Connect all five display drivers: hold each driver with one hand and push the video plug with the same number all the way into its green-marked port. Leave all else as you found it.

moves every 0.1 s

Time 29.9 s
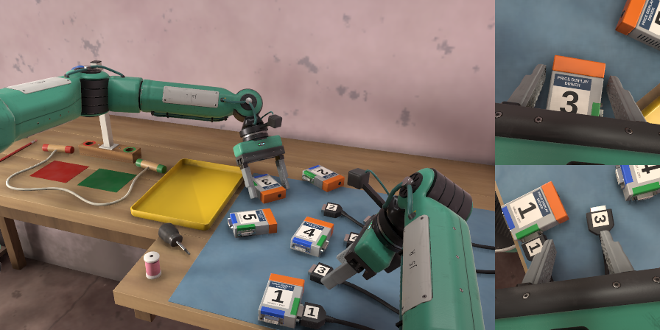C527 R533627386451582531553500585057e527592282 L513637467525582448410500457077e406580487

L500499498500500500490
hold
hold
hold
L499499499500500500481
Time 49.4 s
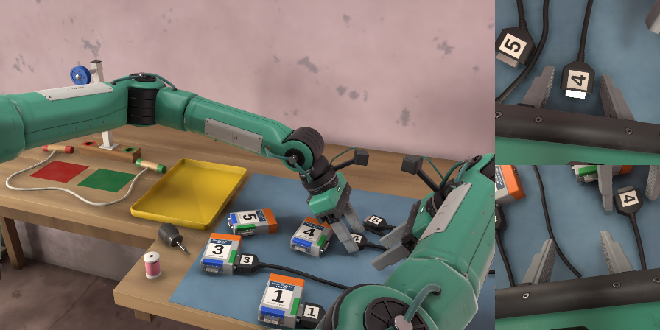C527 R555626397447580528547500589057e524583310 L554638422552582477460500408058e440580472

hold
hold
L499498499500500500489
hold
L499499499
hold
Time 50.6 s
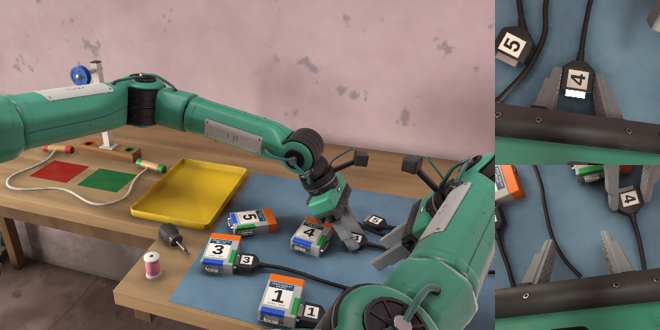C527 R555626397447580528547500588057e524583310 L554638422552582477460500408039e440580471

L490494485500502500500
L480489471500504500500e498494502
L478491467500505500500e498493502
L481498472500505500500
L489506483
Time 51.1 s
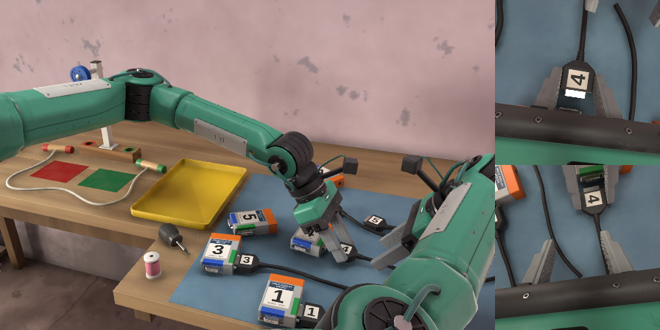C527 R555626396447580528547500588057e523583310 L545636409551582474454501411039e439577473

L496508493
L499505498
hold
hold
hold
L499500499500500500518
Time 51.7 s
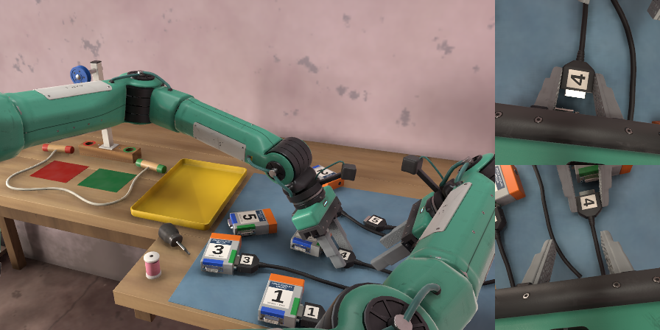C527 R555626397447580528547500589057e523583310 L545638409551582474454500411039e439579473

hold
hold
hold
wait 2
R495498504500499500500 L500485499
R490498509500498499500 L498472501
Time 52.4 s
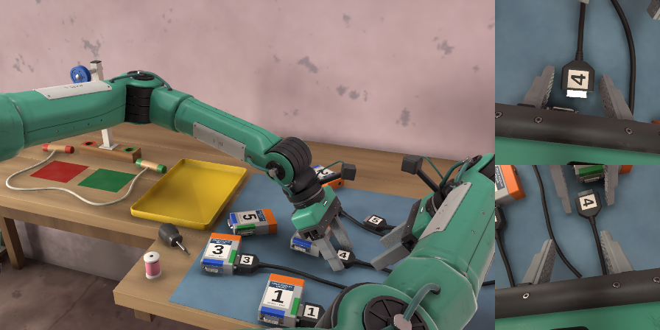C527 R555626397446580528546500589057e523583311 L545637409551582474454500411057e439578473

R484499514500498499500 L490470509
R482500516500497499500 L480477519500500500540
R483503517500497499500 L474487527500501501540
R485504516500498499500 L472496530501501501540
R488505511500498500500 L475503526501500501530e473497514
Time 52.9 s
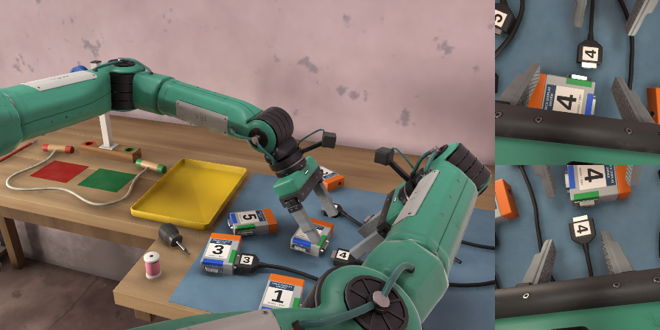C527 R547627406447581525542499591057e521583317 L535627420550582474453500412098e427574480

R490503507500498500500 L481504519e481498509
R494502503 L489502510
L496500502500501501500
hold
L500499498500500500500
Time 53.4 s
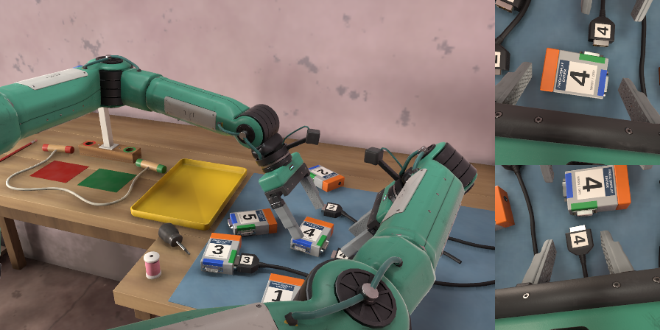C527 R545628409446581524540500592057e519584319 L530628425549583474453500412110e421573483

L499499499
hold
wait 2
R499498498
hold
hold
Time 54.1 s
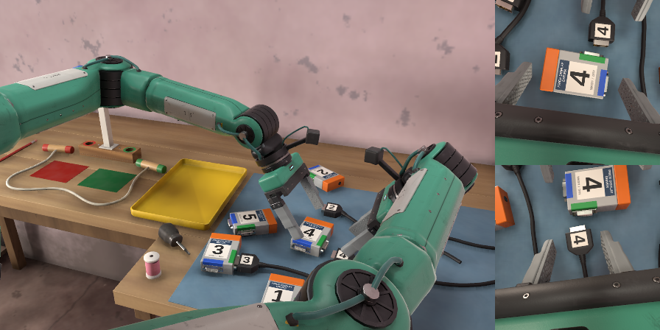C527 R545628409446581524540500591057e520584319 L530628425549583474453500412110e421573483

R499499498
hold
R499503498 L499502499
R500509498500499500500 L499507499
R500515498 L499512499
R499518499500499500500 L500516499
R499517498 L500516499
